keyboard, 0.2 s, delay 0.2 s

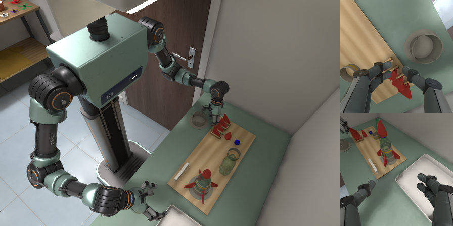R -17 842 230, 64 74 20, 30 0 -95, 90, tips 0 -54 145, 12 53 147, -12 53 147. L 273 950 696, 3 100 -5, -22 6 97, 21, tips 0 21 146, 12 -18 147, -12 -17 147. Base. Camera 1060, 3 79 62, 100 -3 0

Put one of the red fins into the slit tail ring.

L> d9 r1 s10 i1 e17 x12 thumb 0 -6 -2 index 0 2 -1 middle 0 1 -1
